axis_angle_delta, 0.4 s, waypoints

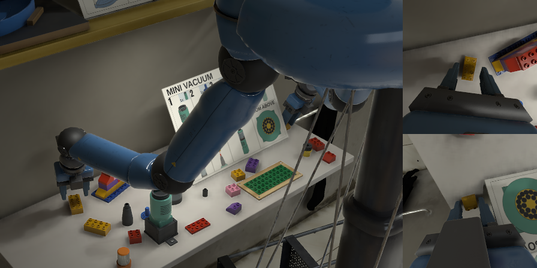R 539 -474 25, 33 15 -93, -7 99 14, 41. L 625 290 56, 31 -13 -94, -38 -92 0, 49. Base. Camera -613 960 1132, 62 -57 -54, -66 -75 3

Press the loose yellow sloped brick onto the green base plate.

right position: 0.0 0.0 0.0; gripper: 1.8
left position: 0.0 0.0 0.0; rotation: 0.88 -0.47 0.00 0.1
